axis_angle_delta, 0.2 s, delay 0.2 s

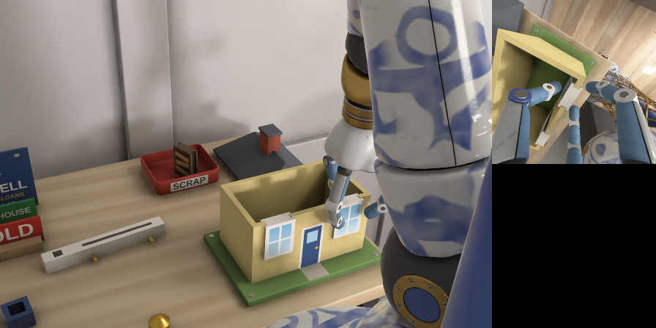R 344 -172 103, 6 -3 -100, -99 15 -7, 44, tips 0 -31 147, 26 15 146, -26 15 146. Camera -135 331 597, 70 -47 -53, -55 -84 2

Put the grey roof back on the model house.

position: 0.2 0.0 2.0; rotation: 0.00 0.01 1.00 1.3; gripper: 5.2; thumb: 0.0 -0.3 0.0; index: 0.4 0.2 0.0; middle: -0.4 0.2 0.0
